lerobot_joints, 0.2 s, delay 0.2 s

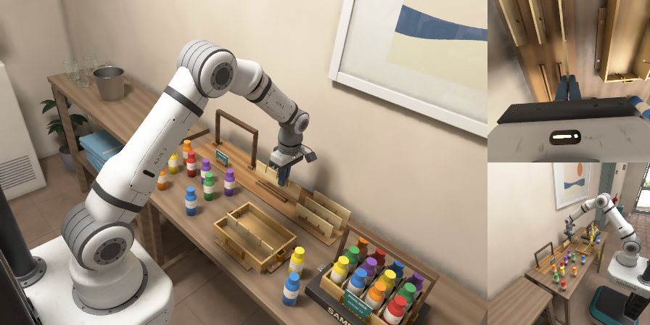R joints 2 38 93 1 50 -93, 637 -18 100, -2 1 -100, -100 -1 2, 3. Torso joints 512. Base. Camera -86 -542 793, 58 57 -58, 73 -69 6
{"j1.pos": 2.0, "j2.pos": 38.2, "j3.pos": 92.7, "j4.pos": 0.7, "j5.pos": 50.3, "j6.pos": -93.2, "grip.pos": 3, "t1.pos": 511.6, "forward.pos": 0.0, "left.pos": 0.0, "turn_left.pos": 0.0}

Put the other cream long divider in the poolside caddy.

{"j1.pos": 8.1, "j2.pos": 29.9, "j3.pos": 109.5, "j4.pos": 1.0, "j5.pos": 44.2, "j6.pos": -99.6, "grip.pos": 0, "t1.pos": 511.6, "forward.pos": 0.0, "left.pos": 0.0, "turn_left.pos": 0.0}
